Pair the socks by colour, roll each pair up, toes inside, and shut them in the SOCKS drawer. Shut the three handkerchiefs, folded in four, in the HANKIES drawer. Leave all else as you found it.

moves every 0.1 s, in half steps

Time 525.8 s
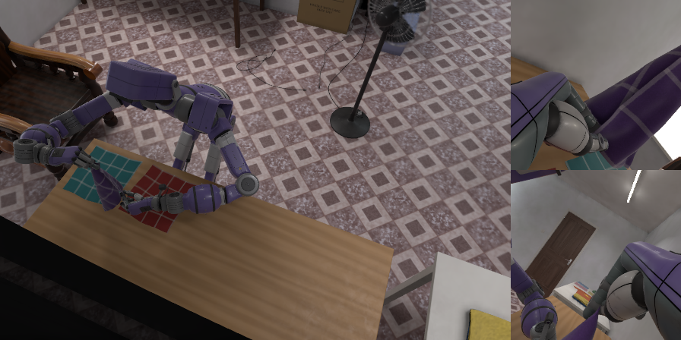C559 R371750406570570491570429492000t505552620i520534619m506547562r490543556e317774470 L377806406425517563565501576000t515461626i516447626m506457574r490460566e500805417

Lt500495499i501505499
Lt501491497i502510497m500500499r500500498
Lt501486495i502515495m500500497r500500497
Lt501484494i503517494r500500497
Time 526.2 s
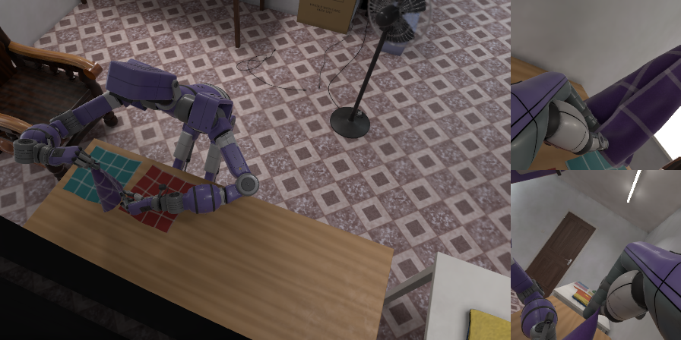C559 R371750406570570491570429492000t505552620i520534619m506547562r490543556e317774470 L377806406425517564565501576000t515460625i516447626m506457573r490460565e500805417

Lt501484494i503516494m500500497r500500497
Lm500500497r500500497
Lm500500497r500500497
Lt500481494i501516494m500500497r500500497
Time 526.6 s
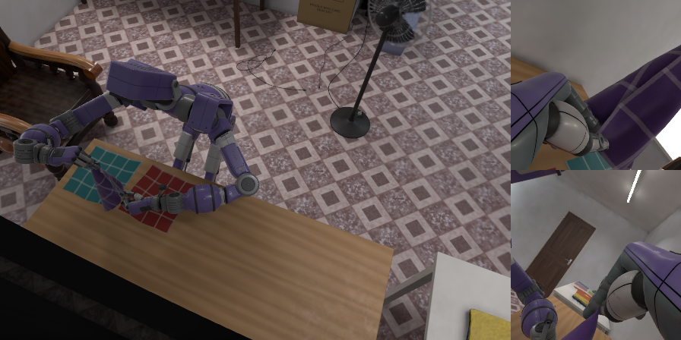C559 R371750406570570491570429492000t505552620i520534619m506547562r490543556e317774470 L377806406425517564565501576000t516461626i518448626m507457569r490460561e500805417

Lm500500497r500499497
Lm500500497r500499497
Lm500500497
Lm500499498r500499498
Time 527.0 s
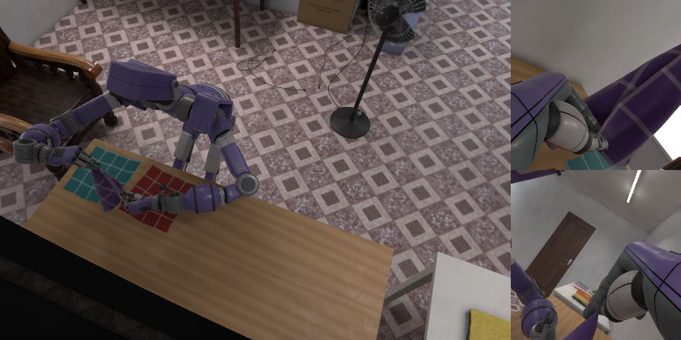C559 R371750406570570491570429492000t505552620i520534619m506547562r490543556e317774470 L377806406425517564565501576000t515461626i517448626m507457565r490459557e500805417

Lm500499498
Lr500498499
Lm500499499
hold
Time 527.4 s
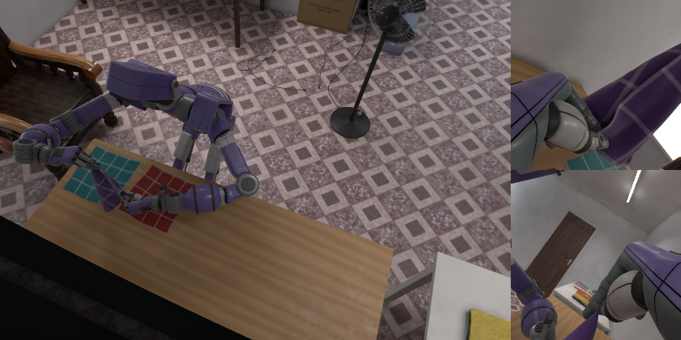C559 R371750406570570491570429492000t505552620i520534619m506547562r490543556e317774470 L377806406425517563564501576000t516460626i517448626m507455563r490457556e500805417

hold
hold
L498500501
hold
